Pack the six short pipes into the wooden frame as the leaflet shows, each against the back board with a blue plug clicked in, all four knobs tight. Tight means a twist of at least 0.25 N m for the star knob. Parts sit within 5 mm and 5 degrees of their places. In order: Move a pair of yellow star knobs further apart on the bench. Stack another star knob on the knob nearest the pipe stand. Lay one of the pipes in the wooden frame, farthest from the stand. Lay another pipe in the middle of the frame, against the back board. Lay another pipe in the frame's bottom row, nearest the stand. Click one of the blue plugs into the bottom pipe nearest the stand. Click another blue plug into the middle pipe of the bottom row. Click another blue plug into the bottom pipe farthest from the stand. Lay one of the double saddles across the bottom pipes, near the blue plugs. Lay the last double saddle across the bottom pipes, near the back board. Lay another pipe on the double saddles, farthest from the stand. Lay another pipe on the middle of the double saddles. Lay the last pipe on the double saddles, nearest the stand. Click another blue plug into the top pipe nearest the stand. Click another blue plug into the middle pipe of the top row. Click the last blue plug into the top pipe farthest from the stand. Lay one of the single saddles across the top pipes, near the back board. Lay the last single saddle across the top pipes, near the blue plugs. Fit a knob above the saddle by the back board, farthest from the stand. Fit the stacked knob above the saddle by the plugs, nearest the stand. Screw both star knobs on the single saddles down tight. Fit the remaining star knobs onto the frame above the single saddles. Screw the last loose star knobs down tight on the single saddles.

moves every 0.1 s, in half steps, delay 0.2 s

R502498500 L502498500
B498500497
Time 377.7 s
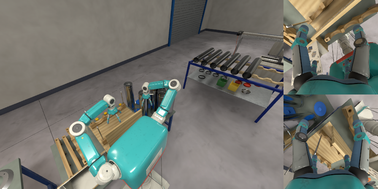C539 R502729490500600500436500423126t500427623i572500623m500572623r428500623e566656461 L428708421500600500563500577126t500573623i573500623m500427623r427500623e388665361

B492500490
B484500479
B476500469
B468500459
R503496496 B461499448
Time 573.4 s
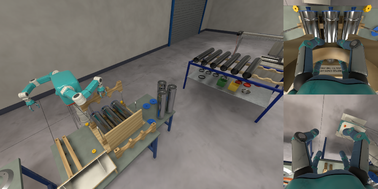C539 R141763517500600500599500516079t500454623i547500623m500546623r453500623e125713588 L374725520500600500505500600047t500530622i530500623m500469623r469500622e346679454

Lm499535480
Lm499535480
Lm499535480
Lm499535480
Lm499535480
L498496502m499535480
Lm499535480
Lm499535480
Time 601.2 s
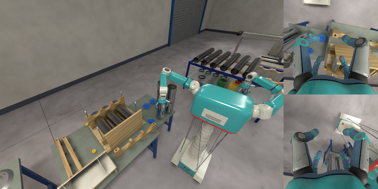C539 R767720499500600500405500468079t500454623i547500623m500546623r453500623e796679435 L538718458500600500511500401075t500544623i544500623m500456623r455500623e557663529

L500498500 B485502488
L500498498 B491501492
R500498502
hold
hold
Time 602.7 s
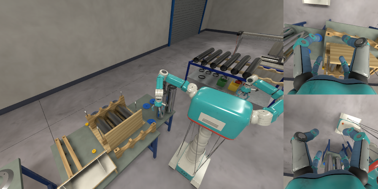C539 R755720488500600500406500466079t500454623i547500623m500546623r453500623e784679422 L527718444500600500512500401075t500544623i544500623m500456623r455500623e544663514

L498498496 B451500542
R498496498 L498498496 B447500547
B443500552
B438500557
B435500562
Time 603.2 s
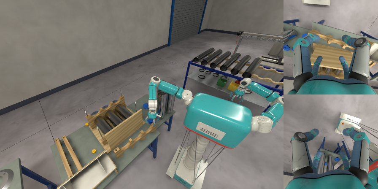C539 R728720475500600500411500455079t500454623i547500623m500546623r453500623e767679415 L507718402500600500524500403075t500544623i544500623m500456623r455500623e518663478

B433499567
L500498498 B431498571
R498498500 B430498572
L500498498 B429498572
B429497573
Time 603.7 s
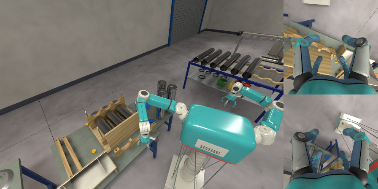C539 R696720455500600500420500440079t500454623i547500623m500546623r453500623e746679403 L492718345500600500541500409075t500544623i544500623m500456623r455500623e490663423

B430497572
B432497570
B433497569
B436496566
B439496563
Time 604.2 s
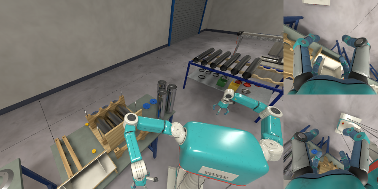C539 R669720434500600500432500427079t500454623i547500623m500546623r453500623e725679389 L487718290500600500556500417075t500544623i544500623m500456623r455500623e470663361

B442496560
R502498502 B447496555
B452496551
R502500502 B456496545
B462496538
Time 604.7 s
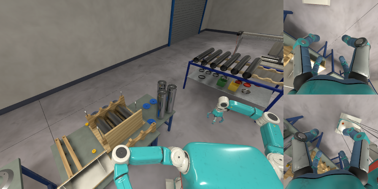C539 R648720412500600500444500417079t500454623i547500623m500546623r453500623e710679377 L491718240500600500569500427075t500544623i544500623m500456623r455500623e463663307

R502498500 B469497532
B475497526
L499496506 B481497519
B488497511
R502500502
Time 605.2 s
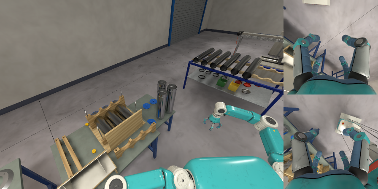C539 R636720399500600500453500412079t500454623i547500623m500546623r453500623e702679370 L497718213500600500575500434075t500544623i544500623m500456623r455500623e462663278

hold
hold
L500498500
hold
hold
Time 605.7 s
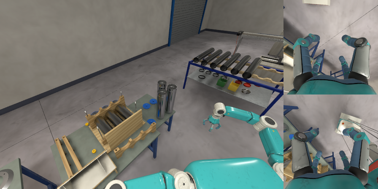C539 R636721399500600500453500412079t500454623i547500623m500546623r453500623e702680370 L497718212500600499576500435075t500544623i544500623m500456623r455500623e462663276

hold
hold
hold
hold
B501500502
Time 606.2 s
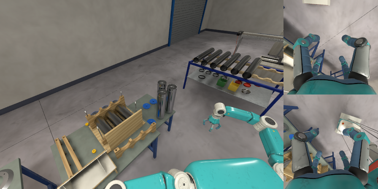C539 R636720399500600500453500412079t500454623i547500623m500546623r453500623e702680370 L497718212500600500576500435075t500544623i544500623m500456623r455500623e462663276

B503500506
B506500514
B509500524
B513501533
R498498500 L502498498 B516502541
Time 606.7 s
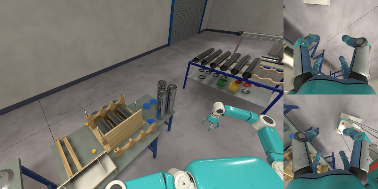C539 R633720402500600500455500410079t500454623i547500623m500546623r453500623e700680375 L499718212500600500577500437075t500544623i544500623m500456623r455500623e463663275

B519502549
L500498500 B522503556
B525504563
R498498498 B528506566
L498498500 B530507567
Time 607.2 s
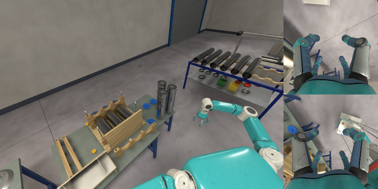C539 R613720416500600500471500404079t500454623i547500623m500546623r453500623e683680401 L513718206500600500587500451075t500544623i544500623m500456623r455500623e467663261

B532507567
B534509565
B535511562
B536511560
B536512563
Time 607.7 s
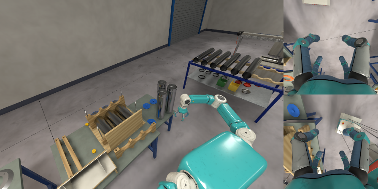C539 R573720431500600500500500400079t500454623i547500623m500546623r453500623e644680437 L539718201500600500598500478075t500544623i544500623m500456623r455500623e478664240

B536513564
B536515563
B536517564
B535518564
B534520563
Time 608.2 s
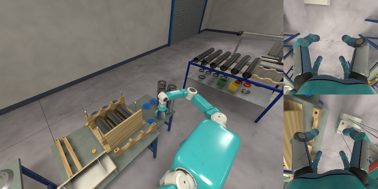C539 R527721436500600500530500405079t500454623i547500623m500546623r453500623e594680463 L565718207500600500600500509075t500544623i544500623m500456623r455500623e495664226

B534522559
B534524556
B533525554
L500498498 B532526550
B531527543
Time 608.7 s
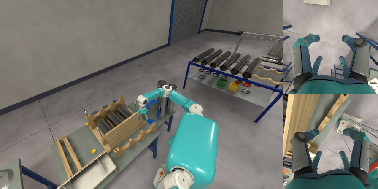C539 R482721426500600500559500419079t500454623i547500623m500546623r453500623e541680473 L590718220500600500592500540075t500544623i544500623m500456623r455500623e516664217

B531529538
B530529534
B527529530
B524530523
L502500500 B521531515
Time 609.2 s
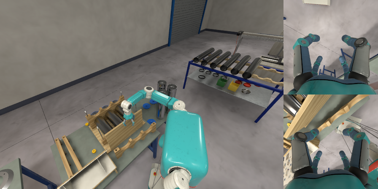C539 R456721414500600500573500432079t500454623i547500623m500546623r453500623e501680470 L601718232500600500583500556075t500544623i544500623m500456623r455500623e531663215

B517532508
R500498500 L498498498 B513532501
B509533493
B505534486
hold
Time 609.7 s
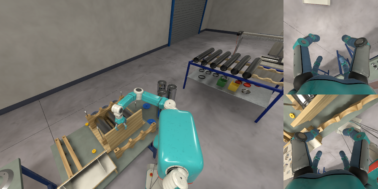C539 R443721406500600500579500439079t500454623i547500623m500546623r453500623e483680466 L604718238500600500577500564075t500544623i544500623m500456623r455500623e536663215

hold
hold
hold
R501498512490500499500t500498500i501500500m500502500r499500500 B500500500
R499498524478500499500t500497500i503500500m500504500r497500500
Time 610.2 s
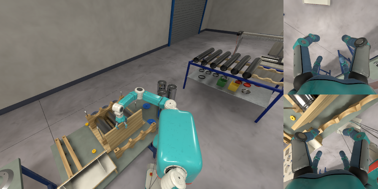C539 R445721409500600500577500437079t500454623i547500623m500546623r453500623e486680468 L601718236500600500579500562075t500544623i544500623m500456623r455500623e532663215

R502500532469502498500m500503500
R501502538466504498500
R500502536464504498500
R502502536464506498500
R506504533466508498500
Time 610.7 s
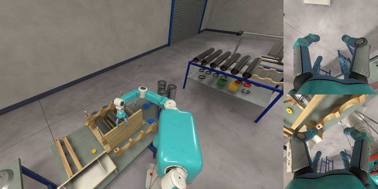C539 R445721418501595468575478438085t500451623i549500623m500549623r451500623e496686481 L601718236500600500579500562075t500544623i544500623m500456623r455500623e532663215

R508504533466510498500
R510504531464512498500
R512506529463516497500
R515506524465518496500
R517508522465520494500
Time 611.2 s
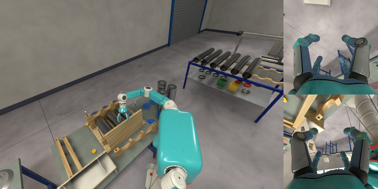C539 R447723425498581441568458440085t500451623i549500623m500549623r451500623e510695492 L601718237500600500579500562075t500544623i544500623m500456623r455500623e532663215

R518508518465522492500
R518510516467524490500
R520512512466526488500
R521512507466528486500
R521514503468530482500
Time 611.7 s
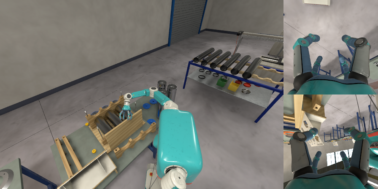C539 R452725430487558419551434445085t500451623i549500623m500549623r451500623e525703499 L601718237500600500579500561075t500544623i544500623m500456623r455500623e532663215

R522516501467532478500
R522518497467534476500
R521522493469536474500
R521524489468536470500
R519526488470538467500
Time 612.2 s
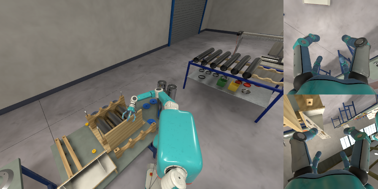C539 R457731429467534412514409460085t500451623i549500623m500549623r451500623e541709502 L601718237500600500579500562075t500544623i544500623m500456623r455500623e532663215

R516528484471538465500
R516528482471538461500
R512528482473540459500
R510530481475540459500
R506528481477538459500
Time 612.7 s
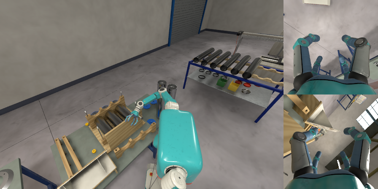C539 R461738425448526419473405486085t500451623i549500623m500549623r451500623e551709503 L601718236500600500579500561075t500544623i544500623m500456623r455500623e532663215

R502524482481538458500
R500520486485536462500
R499516490489534463500
R499512492493532463500e443442493
R497510492499530462500e444450491
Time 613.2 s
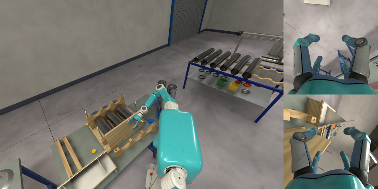C539 R461745421433536435440422517085t500451623i549500623m500549623r451500623e541695504 L601718236500600500579500562075t500544623i544500623m500456623r455500623e532663215

R499506492505526461500
R499498492509522463500
R499492494512518466500
R501488496516516468500
R506480497518512468500
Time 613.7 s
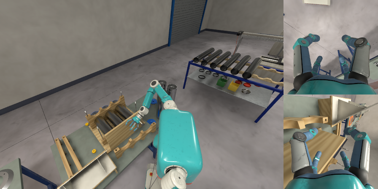C539 R460747420437562453423444531085t500451623i549500623m500549623r451500623e526680500 L601718236500600500579500562075t500544623i544500623m500456623r455500623e532663215

R508476499520508469500
R510472501522506469500
R512468502522504469500
R515464504523500471500
R519462504521500471500
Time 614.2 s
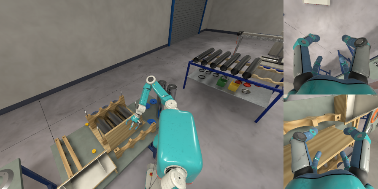C539 R463741420455585473412462528085t500451623i549500623m500549623r451500623e516660492 L601718236500600500579500562075t500544623i544500623m500456623r455500623e532663215

R519460506520500469500
R519458506520496469500
R521454507520494467500e492456469
R521452509520494467500
R519454508517494472500
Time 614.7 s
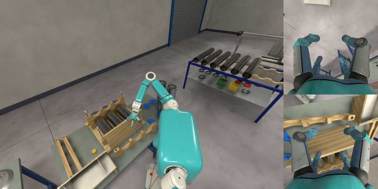C539 R469730422482598490403484520085t500451623i549500623m500549623r451500623e513646483 L601718237500600500579500562075t500544623i544500623m500456623r455500623e532663215

R517462506513494476500
R511476505508496485500
hold
hold
hold
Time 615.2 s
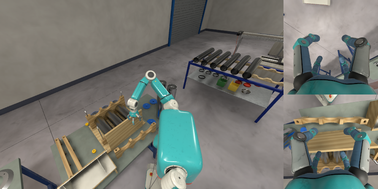C539 R472722424500600500401500515085t500451623i549500623m500549623r451500623e512642479 L601718237500600500579500562075t500544623i544500623m500456623r455500623e532663215

hold
R502498498
R501500496500498498500e493516505
R503500494500496498500e487532512
R503502494500496498500e484542516
R501500494e484548518
Re486554520
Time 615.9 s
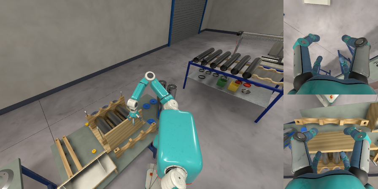C539 R473723422501600500401501512085t500451623i549500623m500549623r451500623e510648481 L601718237500600500579500562075t500544623i544500623m500456623r455500623e532663215

R500498500e488558520
R499496504500502502500e492554519
R497496508e496548517
R497496508500504502500e498540512
R499496506e499528508
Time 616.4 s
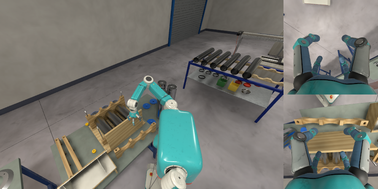C539 R473723423501600500401501513085t500451623i549500623m500549623r451500623e507662487 L601718237500600500579500562075t500544623i544500623m500456623r455500623e532663215

Re501512506
hold
R500498500
hold
hold
R500526500t500503500i495500500m500496500r504500500
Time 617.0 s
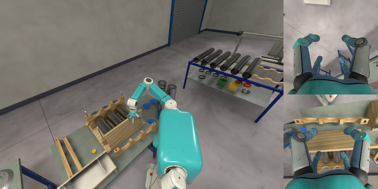C539 R472722424500600500401500515085t500451623i549500623m500549623r451500623e507666488 L601718236500600500579500562075t500544623i544500623m500456623r455500623e532663215

R500556498t500513499i482500499m500482499r517500499
R502578498t500505500i493500500m500493500r506500500
R500588498t500515498i480500497m500480497r520500497
R500594498t500495500i507500500m500507500r494500500
R500596498i509500501
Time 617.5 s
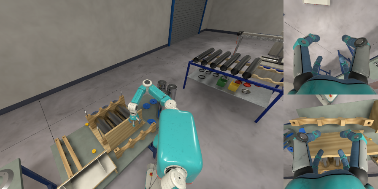C539 R472741424500600500401500515058t500463622i534500622m500534622r465500622e504675488 L601718236500600500579500562075t500544623i544500623m500456623r455500623e532663215

R500596500t500491501m500512501
R502594498
R502594498i502500500e491554491
R500594498e490552487
R500594498e495556489
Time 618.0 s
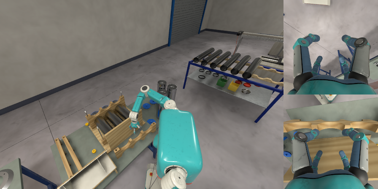C539 R472766423500600500401500515077t500454623i545500623m500545623r455500623e501691486 L601718237500600500579500562075t500544623i544500623m500456623r455500623e532663215

R500594498e496560486
R500590500e498556486
R500584500e500554484
R500580500e502550484
R502578500e502548482
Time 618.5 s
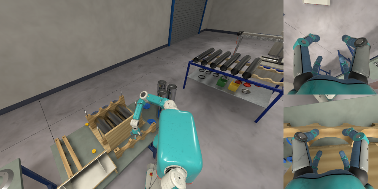C539 R472792423500600500401500515078t500454623i546500623m500545623r455500623e500706481 L601718237500600500579500562075t500544623i544500623m500456623r455500623e532663215

R502570500
R502560500
R500534500
hold
R500498500
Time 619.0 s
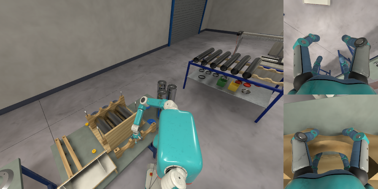C539 R472810423500600500401500515078t500454623i546500623m500545623r455500623e501717477 L601718237500600500579500562075t500544623i544500623m500456623r455500623e532663215

hold
Rt500504500i496500500m500496500r504500500
Rt500512500i488500500m500488500r512500500
Rt500512500i488500500m500488500r512500500
Rt500512500i488500500m500488500r512500500
Rt500512500i488500500m500495500r502500500
Rt500502499i496500499m500495499r505500499
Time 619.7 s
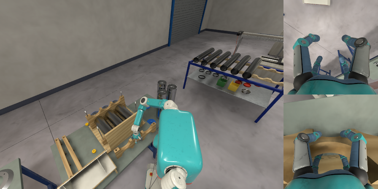C539 R472810423500600501401500515058t500465623i536500623m500536623r464500623e501717477 L601718237500600500579500562075t500544623i544500623m500456623r455500623e532663215

Rt500510495i484500493m500481493r520500493
Rt500519490i472500485m500466484r534500484
Rt500524489i467500482m500463481r537500481
hold
Rr535500482
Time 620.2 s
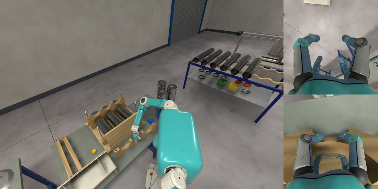C539 R472810423500600500401500515047t500471622i529500622m500532622r468500622e501717477 L601718237500600500579500562075t500544623i544500623m500456623r455500623e532663215

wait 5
R500492498
hold
hold
hold
R500464500
R500434500
R498414500
R496402502t500522490m499465482r535501482e497440523
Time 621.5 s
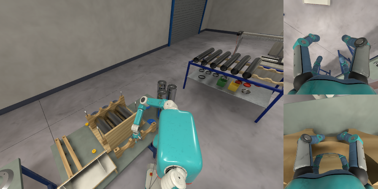C539 R472804423500600500401500515047t500471622i529500622m500532622r468500622e500714479 L601718237500600500579500562075t500544623i544500623m500456623r455500623e532663215

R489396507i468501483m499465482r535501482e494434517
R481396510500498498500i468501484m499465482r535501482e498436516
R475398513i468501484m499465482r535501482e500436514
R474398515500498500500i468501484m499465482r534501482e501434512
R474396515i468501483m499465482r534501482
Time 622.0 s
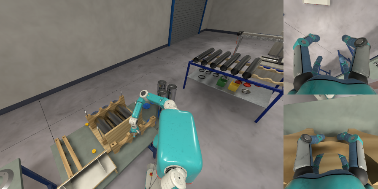C539 R468777425501600500401501514047t500471622i529500622m500532622r468500622e500697484 L601718237500600500579500562075t500544623i544500623m500456623r455500623e532663215

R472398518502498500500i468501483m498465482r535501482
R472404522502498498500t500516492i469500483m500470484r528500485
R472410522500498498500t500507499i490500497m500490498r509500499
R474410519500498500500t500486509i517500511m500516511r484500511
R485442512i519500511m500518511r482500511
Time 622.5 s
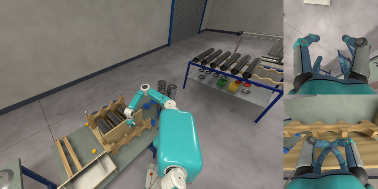C539 R460750430501600500401501512002t500491614i506500613m500506612r494500612e502681487 L601718236500600500579500562075t500544623i544500623m500456623r455500623e532663215

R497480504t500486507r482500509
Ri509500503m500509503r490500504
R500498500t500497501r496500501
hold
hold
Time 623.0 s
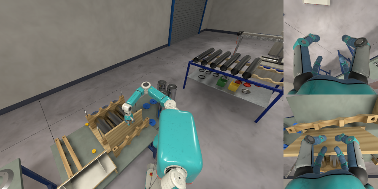C539 R458743432501600500401501511035t500475623i524500623m500524623r476500623e503678487 L601718237500600500579500562075t500544623i544500623m500456623r455500623e532663215

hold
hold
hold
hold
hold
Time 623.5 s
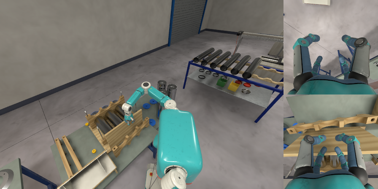C539 R458743432501600500401501511036t500475623i525500623m500525623r475500623e503678487 L601718237500600500579500562075t500544623i544500623m500456623r455500623e532663215

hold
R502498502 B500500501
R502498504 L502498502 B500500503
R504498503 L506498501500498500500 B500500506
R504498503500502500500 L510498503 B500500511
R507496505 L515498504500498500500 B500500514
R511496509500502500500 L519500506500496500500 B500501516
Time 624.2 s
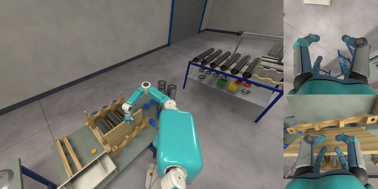C539 R458743432501600500401501510036t500475623i525500623m500525623r475500623e502678487 L602718237501600500578500563075t500544623i544500623m500456623r455500623e535664215

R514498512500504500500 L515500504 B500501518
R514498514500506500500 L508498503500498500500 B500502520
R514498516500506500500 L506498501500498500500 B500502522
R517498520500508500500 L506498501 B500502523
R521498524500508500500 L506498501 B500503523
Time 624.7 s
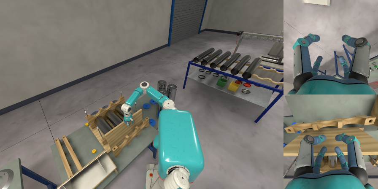C539 R456743429501600500400501508036t500475623i525500623m500525623r475500623e497677487 L614718243501600500571500570075t500544623i544500623m500456623r455500623e548665215

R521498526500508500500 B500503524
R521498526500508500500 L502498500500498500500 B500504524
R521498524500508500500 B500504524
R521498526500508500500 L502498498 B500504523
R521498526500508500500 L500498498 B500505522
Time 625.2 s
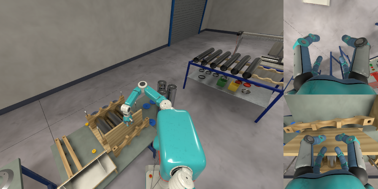C539 R455743429501600500400501507036t500475623i525500623m500525623r475500623e493676489 L624718250501600500565500576075t500544623i544500623m500456623r455500623e560666216

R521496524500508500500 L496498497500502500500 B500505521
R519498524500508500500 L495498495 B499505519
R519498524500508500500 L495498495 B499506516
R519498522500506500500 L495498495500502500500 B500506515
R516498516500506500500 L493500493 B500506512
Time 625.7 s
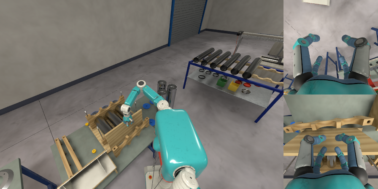C539 R456743429500600500400500508036t500475623i525500623m500525623r475500623e492674490 L631718254501600500560500580075t500544623i544500623m500456623r455500623e569665217

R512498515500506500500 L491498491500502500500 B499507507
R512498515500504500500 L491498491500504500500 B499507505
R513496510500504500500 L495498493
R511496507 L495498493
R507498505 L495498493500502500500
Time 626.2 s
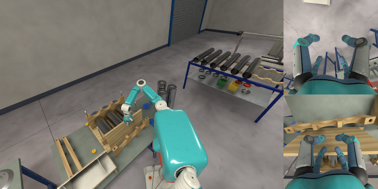C539 R456743431500600500400500510036t500475623i525500623m500525623r475500623e492673492 L631718255501600500559500580075t500544623i544500623m500456623r455500623e569664217

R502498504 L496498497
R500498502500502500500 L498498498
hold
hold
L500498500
